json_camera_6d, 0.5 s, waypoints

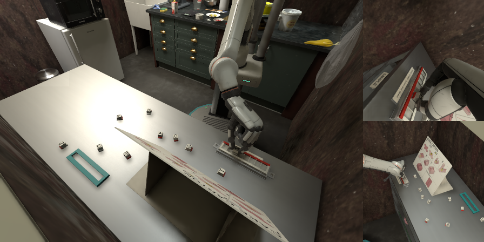R 211 100 643, -21 90 38, 82 37 -43, 3, tips 22 50 176, 22 85 178, 9 63 89, -14 60 80, -31 59 73. Base. Camera 585, 1 -69 -72
{"arm": {"position": [0.211, 0.100, 0.643], "rotation": [0.530, -0.226, 0.817, 0.822, 0.373, -0.430], "gripper": 0.003, "thumb": [0.022, 0.050, 0.176], "index": [0.022, 0.085, 0.178], "middle": [0.009, 0.063, 0.089], "ring": [-0.014, 0.060, 0.080], "little": [-0.031, 0.059, 0.073]}, "base": [0.000, 0.000, 0.000]}

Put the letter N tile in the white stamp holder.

{"arm": {"position": [0.212, 0.106, 0.650], "rotation": [0.531, -0.225, 0.817, 0.822, 0.373, -0.431], "gripper": 0.000, "thumb": [0.023, 0.064, 0.172], "index": [0.024, 0.072, 0.174], "middle": [0.009, 0.063, 0.089], "ring": [-0.014, 0.060, 0.079], "little": [-0.030, 0.059, 0.073]}, "base": [0.000, 0.000, 0.000]}
